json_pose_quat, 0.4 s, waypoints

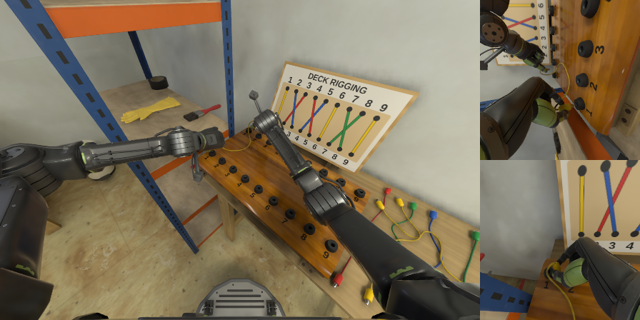R 734 -69 103, 53 47 -70, 62 -79 -6, 4, tips 15 33 124, 16 59 126, 7 45 63, -10 43 56, -22 42 51. L 593 114 105, 67 30 -68, -39 92 2, 4, tips 17 -33 124, 16 -58 126, 7 -45 63, -10 -43 56, -22 -42 51. Base. Head 0 46. Camera 105 1 526, 69 0 -72, 0 -100 0
{"right": {"position": [0.734, -0.069, 0.103], "rotation": [0.149, -0.876, -0.291, -0.354], "gripper": 0.004, "thumb": [0.015, 0.033, 0.124], "index": [0.016, 0.059, 0.126], "middle": [0.007, 0.045, 0.063], "ring": [-0.010, 0.043, 0.056], "little": [-0.022, 0.042, 0.051]}, "left": {"position": [0.593, 0.114, 0.105], "rotation": [0.391, -0.179, 0.899, 0.089], "gripper": 0.004, "thumb": [0.017, -0.033, 0.124], "index": [0.016, -0.058, 0.126], "middle": [0.007, -0.045, 0.063], "ring": [-0.010, -0.043, 0.056], "little": [-0.022, -0.042, 0.051]}, "base": [0.000, 0.000, 0.000], "head": [-0.001, 0.800]}

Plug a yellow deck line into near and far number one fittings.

{"right": {"position": [0.756, -0.049, 0.095], "rotation": [0.124, -0.869, -0.303, -0.371], "gripper": 0.000, "thumb": [0.017, 0.046, 0.120], "index": [0.017, 0.047, 0.122], "little": [-0.021, 0.041, 0.052]}, "left": {"position": [0.593, 0.114, 0.103], "gripper": 0.000, "thumb": [0.018, -0.043, 0.121], "index": [0.018, -0.048, 0.122], "middle": [0.006, -0.045, 0.063]}}
